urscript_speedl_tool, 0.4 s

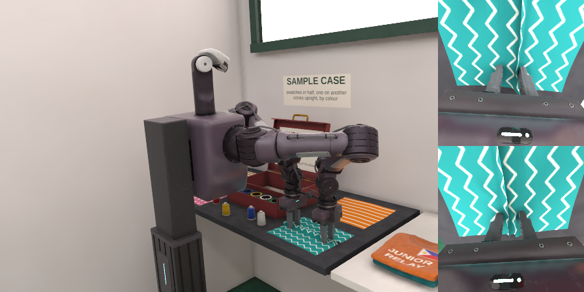R 350 640 1236, 0 100 0, 82 0 57, 28. L 254 640 1375, 0 100 0, -82 0 -57, 28. Base. Camera 653, -2 21 98, 100 8 0

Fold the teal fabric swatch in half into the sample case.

speedl(in_tool([0.000, 0.000, -0.001, 0.01, -0.02, 0.01]), a=5) # right
rq_move(204) # right
speedl(in_tool([-0.001, -0.002, 0.000, 0.00, 0.00, 0.00]), a=5) # left
rq_move(204) # left
set_base([0.000, 0.000, 0.000])
